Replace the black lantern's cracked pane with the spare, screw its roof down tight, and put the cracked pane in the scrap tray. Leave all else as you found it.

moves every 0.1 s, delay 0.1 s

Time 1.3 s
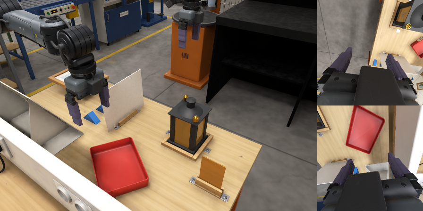C536 R452608390500600500443500418094e381553446 L530592483500600500442500419094e460548540

hold
B500500503
B501501511
B503503521
B504505532
B505506542
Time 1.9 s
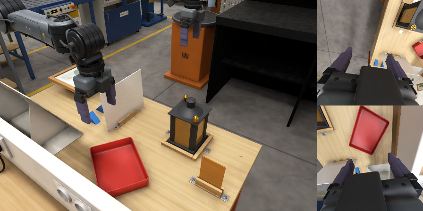C536 R459608393500600500446500416094e384553446 L533592490500600500446500416094e460548542

B505506550
B506507558
B507508564
B507509569
B508510574
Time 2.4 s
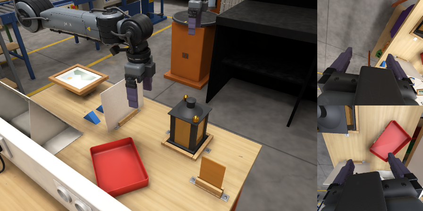C536 R493608417500600500469500405094e409553450 L541592529500600500468500405094e458548563

B508510576
B508510577
B508510576
B508510575
B508510571
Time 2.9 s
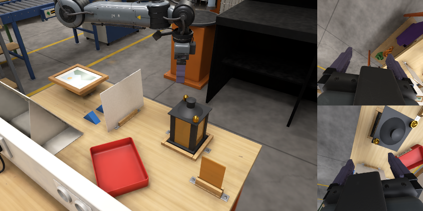C536 R525608456500600500498500400094e435553462 L538592577500600500497500400094e448548584

B507509566
B506508560
B506507553
B505505544
B504504535
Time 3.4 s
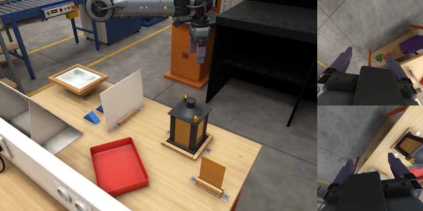C536 R540608488500600500519500402094e449553474 L528592609500600500518500402094e439548597

B503503525
B501502514
hold
hold
hold
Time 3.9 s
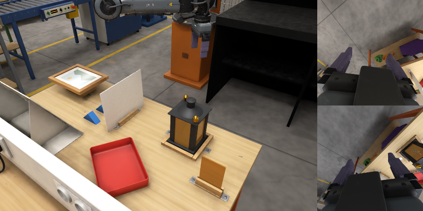C536 R543608498500600500525500403094e454553480 L523592618500600500524500403094e435548601

hold
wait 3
R501500498
R502501494499501498500
R504503488497503496500
R505504483496504495500
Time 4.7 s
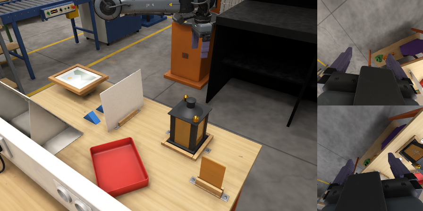C536 R544608497501600499524499403094e454553479 L523592618500600500524500403094e435548601

R507503478496504493500
R509504474496504491500
R509504471496505490500e492501476
R510502468495505488500e491500470
R510501466496505487500e490499467
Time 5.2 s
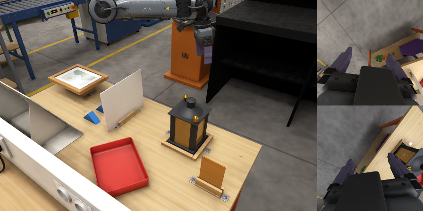C536 R548611484515598491515489402094e451554469 L523592618500600500524500403094e435548601

R509501467497504486500e489498466
R509498468498503485500e487496463
R506497471500502485500e487493460
R503497475501500486500e487489458
R500497480503498487500e487485457
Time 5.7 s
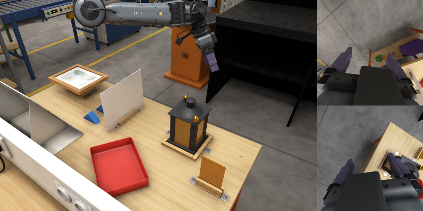C536 R553610465542589484503481402094e443551444 L523592618500600500524500403094e435548601

R496496485506497489500e487481456
R492495489509496491500e489478456
R489494492510494493500e491473456
R487491493511494496500e495469458
R489486492511494499500e501465460
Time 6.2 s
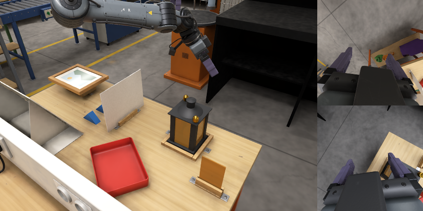C536 R550608458558582498507492401094e439541424 L523592618500600500524500403094e435548601

R492480491510494500500e506462463
R497472489510494501500e510458466
R501466487509495503500e515455470
R505460485507496504500e517454474
R506457486505497504500e518451477
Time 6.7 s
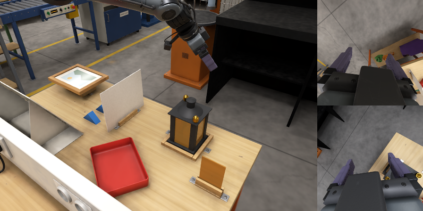C536 R546595453556581519517511402094e442519405 L523592618500600500524500403094e435548601

R505454487504497505500e518449481
R502454488504498507500e517448486
R499456490503499509500e516448490
R495458491502500510500e515448494
R492459492500501511500e511448497
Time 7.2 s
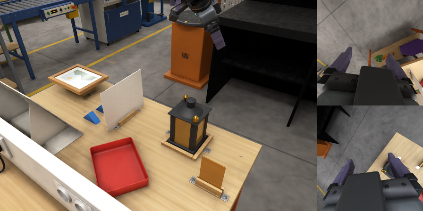C536 R547571446545585528519521404094e452490395 L523592618500600500524500403094e435548601

R489461493499502511500e511451500
R488462493498503511500e508453503
R486464495498504512500e508455506
R486465495497505512500e508456509
R485468495496505511500e507458511
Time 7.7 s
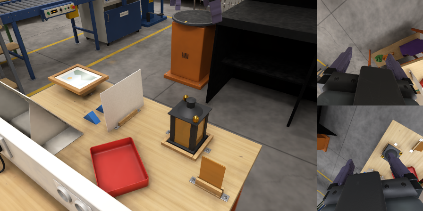C536 R541549442527593524509523403094e457463396 L523592618500600500524500403094e435548601

R485471496495506510500e505461512
R486472497495507509500e505464514
R486475497494507509500e505469514
R487478497494507508500e504472514
R488481498495506507500e503475513
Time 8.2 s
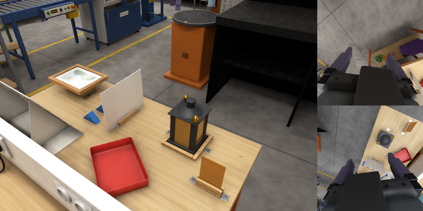C536 R532533440511599512493513401094e460442402 L523592618500600500524500403094e435548601

R489483498495506506500e502478512
R491486498495505504500e501482511
R493489499496504503500e501486509
R494491499497504503500e501489508
R496493499498503502500
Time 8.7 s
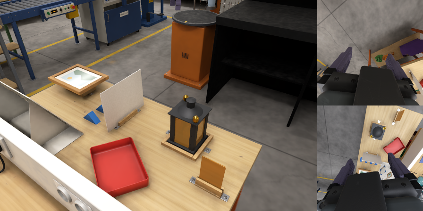C536 R527524439502600502482503402094e461431408 L523592618500600500524500403094e435548601

R497496500
R499498500499501501500
hold
R500500500500500500500
R500500500
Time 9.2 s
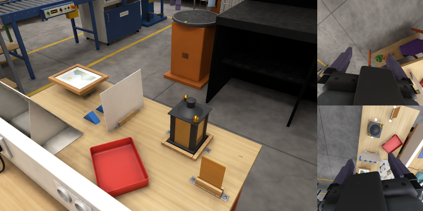C536 R525522439500600500478500402094e461429410 L523592618500600500524500403094e435549601

hold
R501502500 L500501500
R500505500e500504500 L500505500e500504500
R500508500e500509500 L500509500e500509500
R500512500e500513500 L499512500e500513500
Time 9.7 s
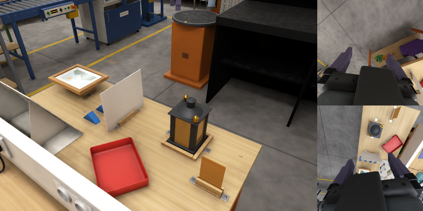C536 R526524439500600500478500402094e461431410 L523593618500600500524500403094e435550601

R500516500e500516500 L500515500e500516500
R500519500e500519500 L500519500e500519500
R500522500e500521500 L500522500e500520500
R500525500e501522499 L500525500e500520500
R500524500e501521499 L500524500e499520500
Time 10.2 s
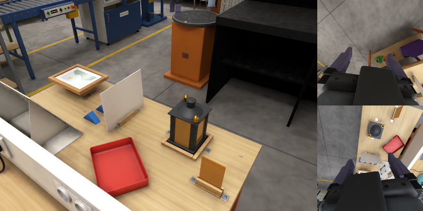C536 R526535439500600500478500402094e461442410 L523604618500600500524500403094e435561601

R500521500e500520500 L500521500e500520500
R500519500e499520500 L500519500e500520500
R500519500e499520500 L500519500e500520500
R500520500e500520500 L500520500e500520500
R500521500e500520500 L500521500e500520500
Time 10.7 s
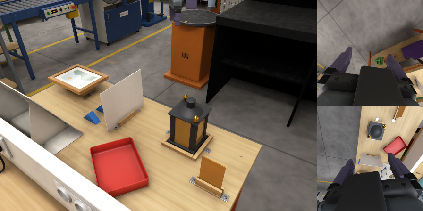C536 R526545439500600500478500402094e461451410 L523615618500600500524500403094e435570601

R500519500e500520500 L500520500e500520500
R500520500e500520500 L500520500e500520500
R500520500e500520500 L500519500e500520500
R499519500e499519500 L500519500e500520500
R500520500e500520500 L500520500e500520500
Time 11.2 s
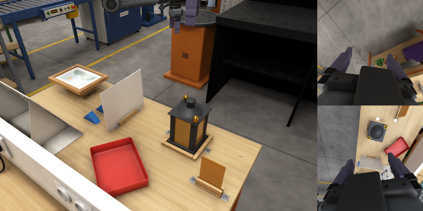C536 R526558439500600500478500402094e461464410 L523627618500600500524500403094e435583601

R500520500e500520500 L500520500e500520500
R500519500e500520500 L500519500e500520500
R500520500e500520500 L500520500e500520500
R500520500e500520500 L500520500e500520500
R500521500e500520500 L500521500e500520500
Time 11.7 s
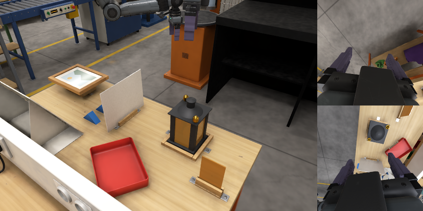C536 R526568439500600500478500402094e461474410 L523637618500600500524500403094e435592601

R500520500e500520500 L500520500e500520500
R500520500e500520500 L500520500e500520500
R500520500e500520500 L500520500e500520500
R500519500e500520500 L500519500e500520500
R500519500e500520500 L500520500e500520500
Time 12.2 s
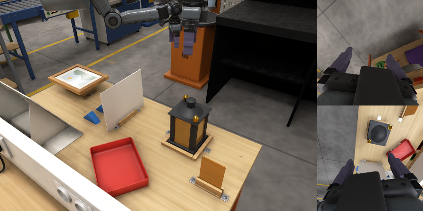C536 R526579439500600500478500402094e461485410 L523649618500600500524500403094e435603601

R500520500e500520500 L500520500e500520500
R500520500e500520500 L500520500e500520500
R500520500e500520500 L500520500e500520500
R500520500e500520500 L500520500e500520500
R500519500e500520500 L500519500e500520500
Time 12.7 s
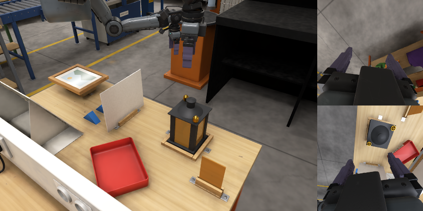C536 R526592439500600500478500402094e461498410 L523661618500600500524500403094e435617601

R500519500e500520500 L500519500e500520500
R500519500e499519500 L500518500e500520500
R500516500e499518501 L500515500e500520500
R500511500e498515501 L500512500e501517500
R500507500e499509500 L500508500e500510500
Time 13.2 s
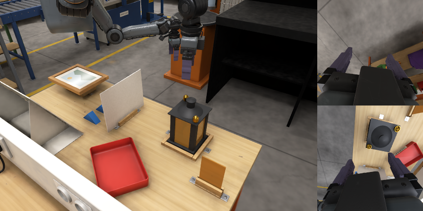C536 R525601439500600500478500402094e461508410 L523671618500600500524500403094e435628601

R501504500e500504500 L500504500e500504500
hold
R500501500 L500501500
hold
hold
R500508500500500500460
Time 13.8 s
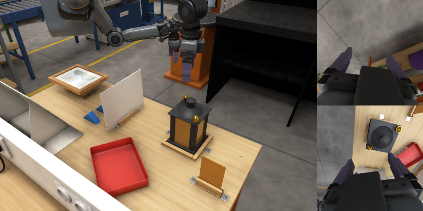C536 R526603439500600500478500402094e461509410 L523672618500600500524500403094e435629601

R500516501500500500460
R499519501500500500460
R500519501
R500518501500500500460
R500518501500500500460
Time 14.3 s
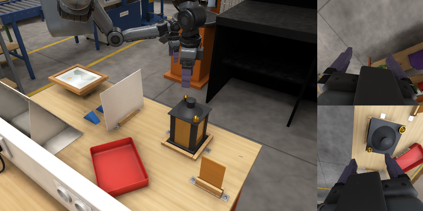C536 R525611439500600500478500402063e464513409 L523672618500600500524500403094e435629601

R500519502500500500472
R500520501
R500523501
R500527500
R500524500
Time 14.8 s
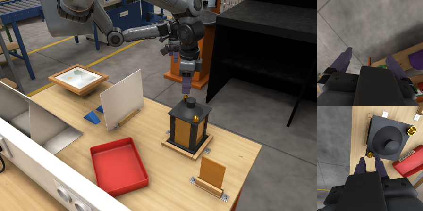C536 R525623440500600500478500402028e469519409 L523672618500600500524500403094e435629601

R499517500
R500509500
hold
hold
R500500500501500500472
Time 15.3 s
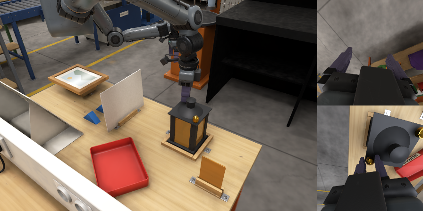C536 R525630440500600500478500402028e470521409 L523672618500600500524500403094e435629601

hold
R500500500500500500500
hold
hold
hold
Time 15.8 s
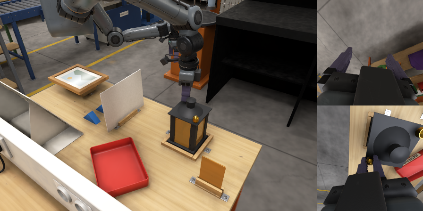C536 R525630440500600500478500402019e470521409 L523672618500600500524500403094e435629601

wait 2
R500500500500476500500
R500500500500453500500e503487509
R500500500500446500500
R500500500500446500500
R500500500500446500500
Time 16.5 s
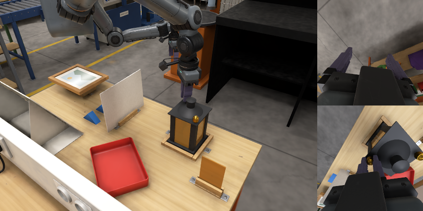C536 R525630440500600500534500406019e471517412 L523672618500600500524500403094e435629601

R500500500500445500500e504485512
R500500500500445500500
R500500500500445500500
R499500501500445500500
R499500501500446500500e504486515
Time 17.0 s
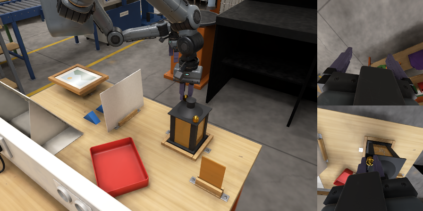C536 R526630440500600500599500484019e473510418 L523672618500600500524500403094e435629601

R499500501500446500500e502492509
R499500501500445500500e500497503
R499500500500445500500e499500498
R499500500500445500500
R499500500500445500500e499500499
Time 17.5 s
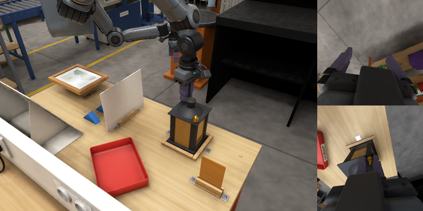C536 R526629440500600500563500578019e474506422 L523672618500600500524500403094e435629601

R499500500500446500500e498502497
R499500500500446500500e498501498
R499500500500445500500e498502497
R499500500500445500500e499500499
R499499500500445500500e499499499
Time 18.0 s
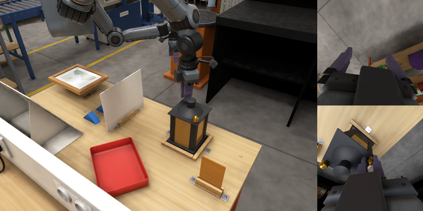C536 R526629440500600500463500593019e474507422 L523672618500600500524500403094e435629601

R499499500500445500500e500499500
R500499499500445500500e499501498
R500499499500446500500
R500499499500446500500e500500501
R500499499500445500500
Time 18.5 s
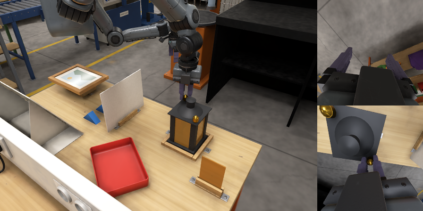C536 R525629440500600500401500513019e474506422 L523672618500600500524500403094e435629601

R501499499500449500510e503494508
R501499499500469500500
hold
R501499499500499500500
hold
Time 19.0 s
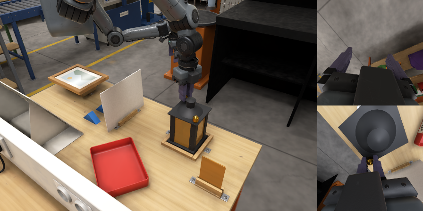C536 R525629440500600500416500446024e475504424 L523672618500600500524500403094e435629601

R500500500
R500501501500504500500
R500501501500523500500
R500500500500544500500
R500500500500553500500
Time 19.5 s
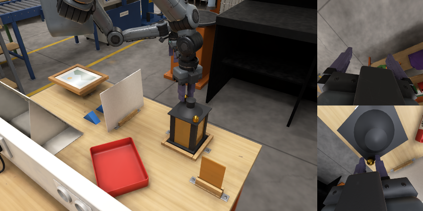C536 R525629440500600500408500460029e474505423 L523672618500600500524500403094e435629601

R500500500500554500500
R500500500500555500500
R500500500500555500500
R500500500500555500500
R500500500500554500500
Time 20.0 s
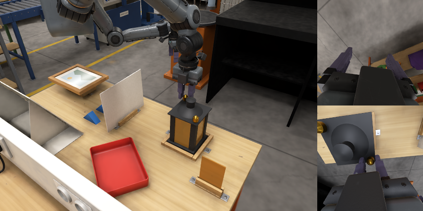C536 R525629440500600500420500559029e472512415 L523672618500600500524500403094e435629601

R500500500500554500500
R500500500500555500500
R500501500500555500500
R500501500500555500500
R500500500500555500500
